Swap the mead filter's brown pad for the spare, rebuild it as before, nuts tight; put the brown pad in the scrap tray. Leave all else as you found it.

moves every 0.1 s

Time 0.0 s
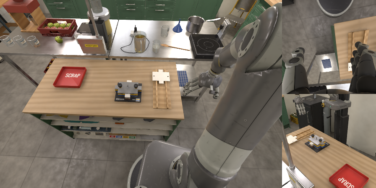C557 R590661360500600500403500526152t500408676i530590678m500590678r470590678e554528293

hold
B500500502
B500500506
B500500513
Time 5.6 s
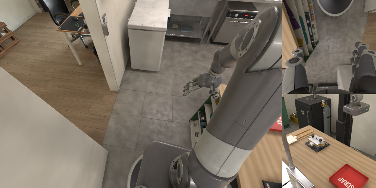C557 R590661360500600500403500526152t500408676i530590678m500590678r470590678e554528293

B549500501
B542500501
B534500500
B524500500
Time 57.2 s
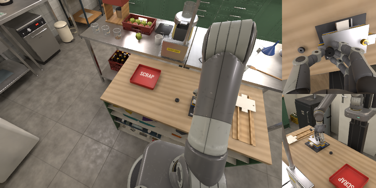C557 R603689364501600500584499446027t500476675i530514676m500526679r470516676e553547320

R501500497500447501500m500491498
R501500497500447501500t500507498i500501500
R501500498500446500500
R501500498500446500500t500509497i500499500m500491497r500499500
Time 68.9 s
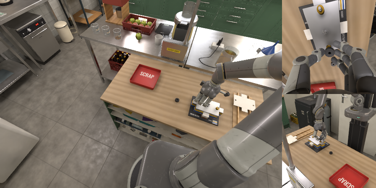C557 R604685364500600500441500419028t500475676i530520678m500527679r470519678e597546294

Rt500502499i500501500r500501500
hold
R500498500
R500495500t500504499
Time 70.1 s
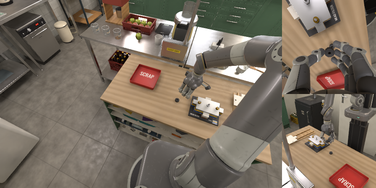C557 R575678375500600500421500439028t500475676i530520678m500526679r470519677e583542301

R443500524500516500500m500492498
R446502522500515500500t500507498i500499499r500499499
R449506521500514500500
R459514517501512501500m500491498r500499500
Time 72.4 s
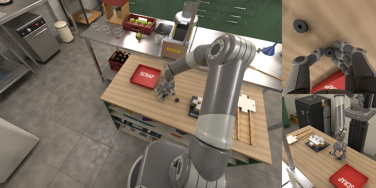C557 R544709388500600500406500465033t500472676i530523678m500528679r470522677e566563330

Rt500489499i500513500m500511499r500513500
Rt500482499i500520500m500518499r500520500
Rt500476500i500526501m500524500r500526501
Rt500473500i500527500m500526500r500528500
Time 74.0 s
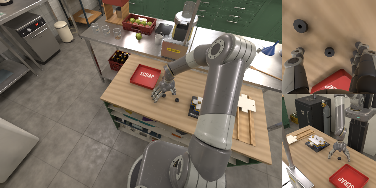C557 R544709388500600500406500465152t500407676i530591678m500591678r470590678e566563330

R500493499
R500485499
R500475500
R501468501
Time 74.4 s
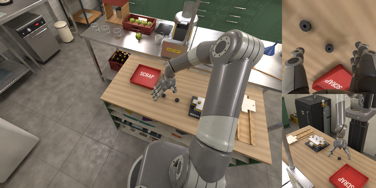C557 R544700388500600500406500465152t500407676i530591678m500591678r470590678e566558327

R501466500500501500500
R503466498500503500500
R508467496499506500500
R517470493499513501500
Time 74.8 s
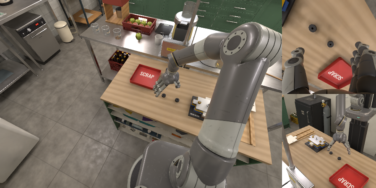C557 R547685387500600500404500472152t500407676i530591678m500591678r470590678e567549319

R527476490500520501500
R540485484500529500500
R549492480499537500500
R554497477499542501500
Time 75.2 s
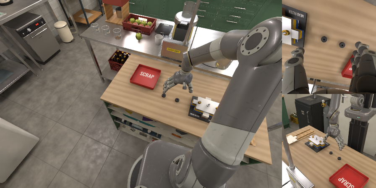C557 R565679380499600500402499521152t500407676i530591678m500591678r470590678e570542310

R558499477500544501500
R559500476500544500500
R558500476500544500500
R558500476500545500500
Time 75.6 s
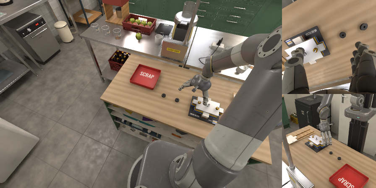C557 R591679369499600501439498579152t500407676i530591678m500591678r470590678e575539302

R558500476500544500500
R556501477500542500500
R551502479500539499500
R540505483500530499500
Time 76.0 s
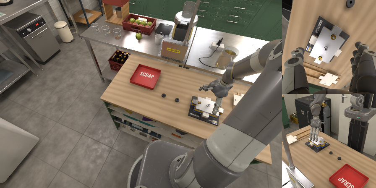C557 R615680359500600502498498600152t500407676i530591678m500591678r470590678e580539299

R528507488500521500500
R516507493499512500500
R508507497499505499500
R502504499500502499500
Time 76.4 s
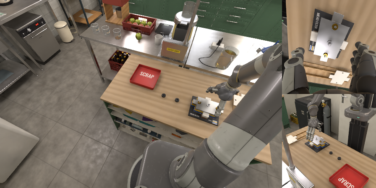C557 R622683357500600501514499599152t500407676i530591678m500591678r470590678e583541301

R500501500
hold
hold
Rt500501498i500500499m500505498r500501498
Rt500496497r500497500
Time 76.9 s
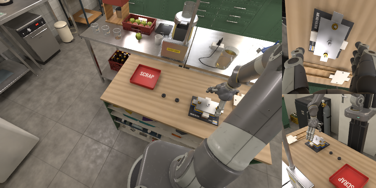C557 R622683357500600502515498599152t500408676i530590678m500591677r470590678e583541301

Rt500497497i500499499r500495501
Rt500500499i500497500r500492502
Ri500496501r500493502
Rt500503501i500495501r500494501
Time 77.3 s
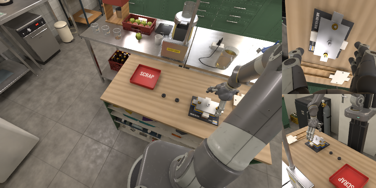C557 R622683357500600502515498599152t500407673i530588677m500595676r470583679e583541301

Rt500504501i500495501r500495501
Ri500495500r500495500
Rt500504501i500495500r500495500
Rt500504501i500495500r500495500
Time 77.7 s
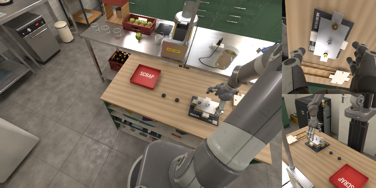C557 R622683357500600502515498599152t500412675i530580678m500595676r470576680e583541301

Rt500504501i500495500r500495500
Rt500504501i500495500r500495500
Rt500504500r500495499
R500504500t500504500r500495499
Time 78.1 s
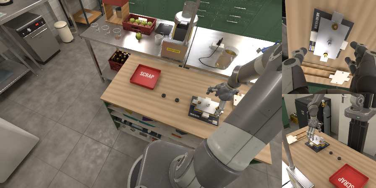C557 R622683357500600502515498599152t500416676i530575678m500595676r470569680e583541301

R500509501t500504500r500495499
R500512501t500505500r500494499
R499514501t500506500r500494499
R499515500t500506500
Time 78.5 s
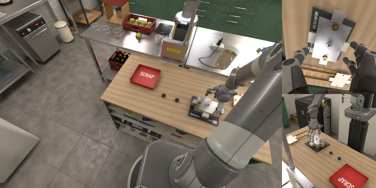C557 R622689357500600502515498599150t500422676i530575678m500595676r470562678e585544303

R500515500
R500514500
R500512500
R500510499
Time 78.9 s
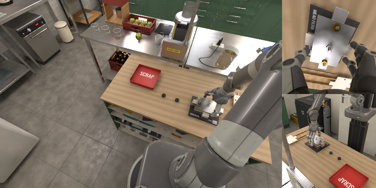C557 R622695357500600502515498599147t500425676i530575678m500595676r470561678e587547306

R500507500
R500506500
R500506500
hold
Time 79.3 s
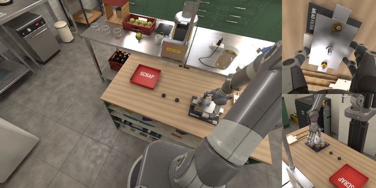C557 R622698357500600502515498599146t500426676i530575678m500595676r470561678e588549307

hold
hold
hold
Rt500509500i500492500r500489500
Rt500526503i500482502r500483500
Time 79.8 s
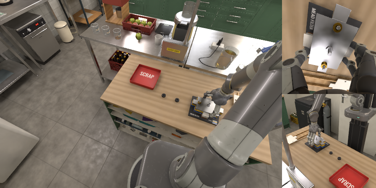C557 R622698357500600502515498599143t500429676i530571678m500595676r470556678e588549307

Rt500527503i500482502r500484500
Rt500527502i500482501r500484499
Rt500527501i500482501r500482499
Rt500528501
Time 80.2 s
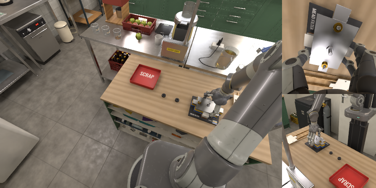C557 R622697357500600501515499599139t500433678i530569679m500595676r470554678e588549308

hold
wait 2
R500500500501500500500
R499499499501501500500
R500498499
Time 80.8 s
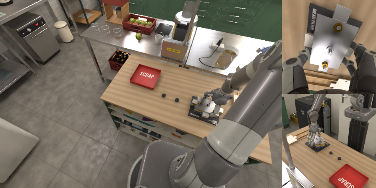C557 R621697357500600500516500599139t500433678i530570678m500595676r470555679e587549308

R500497499
R500497500
hold
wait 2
R499495499500500500500
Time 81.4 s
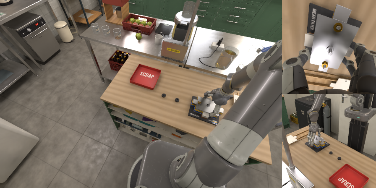C557 R622697357500600501516499599138t500434679i530570678m500595676r470555679e587549307

R499491499499500500500
R499488499
R500485500
R500481500
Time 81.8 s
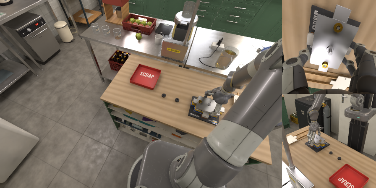C557 R621693356501600500516500599138t500434679i530570678m500595676r470555679e585546306

R500480500
R500481500
R500482500
R498484500
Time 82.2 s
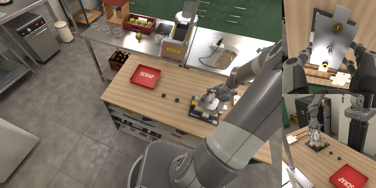C557 R621685356501600500516500599138t500434679i530570678m500595676r470555679e583542302

R495487501
R487490505
R477492510
R466494514
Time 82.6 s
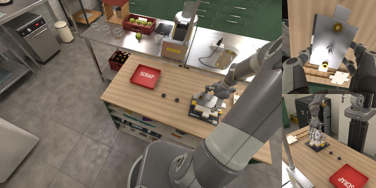C557 R615681359501600500516500599138t500434679i530570678m500595676r470555679e579540301

R458496517
R453497518
R452497519
R452498519
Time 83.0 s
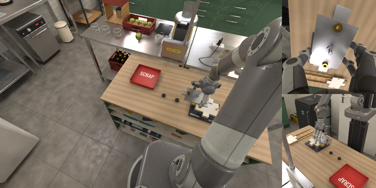C557 R596680367501600500516500599138t500434679i530570678m500595676r470555679e569538305

R452498519
R452499519
R454500519
R458506517
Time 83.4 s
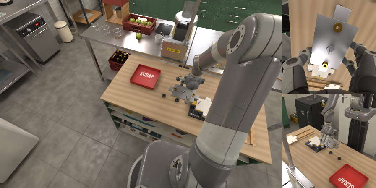C557 R577681374501600500516500599138t500434679i530570678m500595676r470555679e560539310

R464513514
R473523510
R481529508501500501500
R489530505
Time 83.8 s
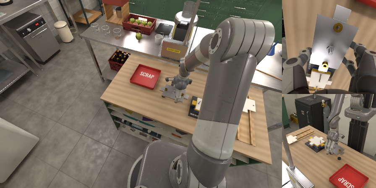C557 R562689380501600500516500599138t500434679i530570678m500595676r470555679e555545318

R495527502
R499519500
R500510499
R501503499
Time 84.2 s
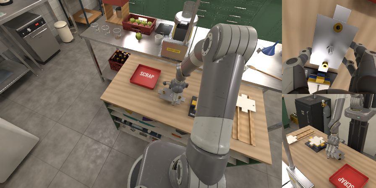C557 R560701381500600500516500599138t500434679i530570678m500595676r470555679e555551324

hold
hold
hold
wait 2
R500501500
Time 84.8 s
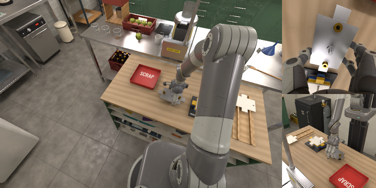C557 R560701381500600500516500599138t500434679i530570678m500595676r470555679e555551324

R500504500500501501500
R500507500499501501500
R500508500
R500507500500500501500
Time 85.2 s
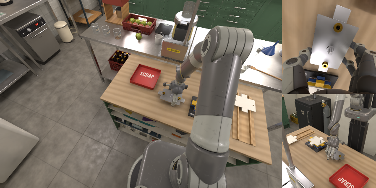C557 R560705381500600499517501599138t500434679i530570678m500595676r470555679e556554326

R500504500
hold
hold
hold
R500500499i500489501r500488500
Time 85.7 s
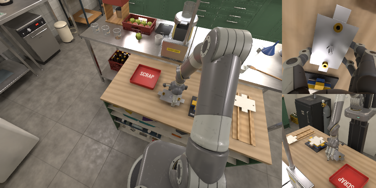C557 R560706381499600499517501599138t500434679i530570678m500595676r470555679e556555327

Rt500519502i500496501m500499500r500498501
Rt500501503i500518499m500498501r500523501
Rt500482500i500533493m500496502r500548492
Rt500474497i500545482m500496502r500561478
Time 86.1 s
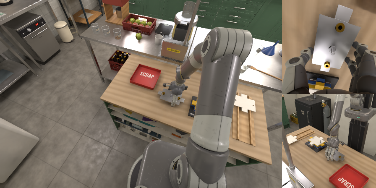C557 R560706381499600500517501599137t500434681i530588677m500594677r470579680e556555327

R500501500t500477496i500530485r500538484
Rt500486496i500516489r500521487
Rt500491497i500510492r500509492
hold
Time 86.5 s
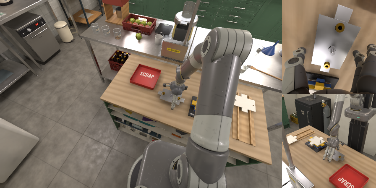C557 R560707381499600500517501599152t500411677i530620661m500591678r470621660e557555327

R500499500t500502499m500495500
R500494500t500511499m500488500
R500488500t500511500m500488500
R500478500t500510499m500489499
